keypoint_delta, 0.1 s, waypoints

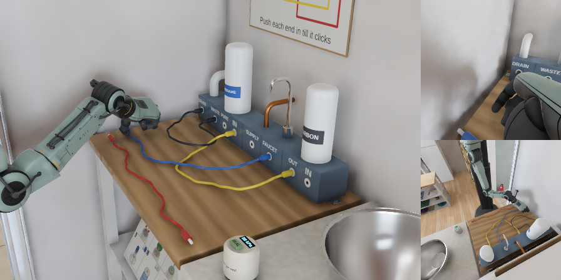R -226 583 1383, -21 84 50, 81 -14 57, 41, tips 17 15 143, 19 99 145, 8 52 90, -14 49 79. Base. Camera 1465, 0 41 91, 100 0 0

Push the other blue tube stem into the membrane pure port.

R500504505496500498504499502t502500500m500500499r500500500 B500500500
